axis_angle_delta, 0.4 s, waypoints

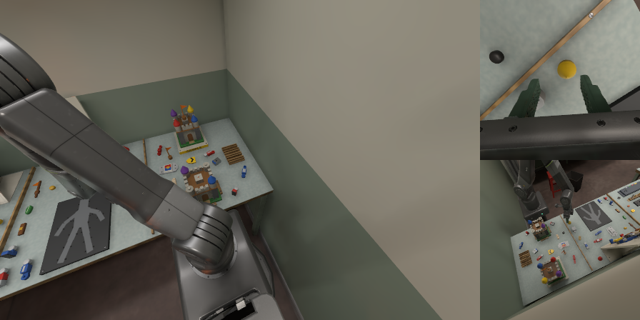R 373 245 76, 0 0 -100, -79 61 0, 54. Base. Camera -99 -28 744, 58 -25 -77, -39 -92 0

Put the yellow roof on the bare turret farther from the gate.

position: -0.8 1.3 -0.5; rotation: 0.07 -0.01 1.00 3.1
base: 0.0 0.0 0.0
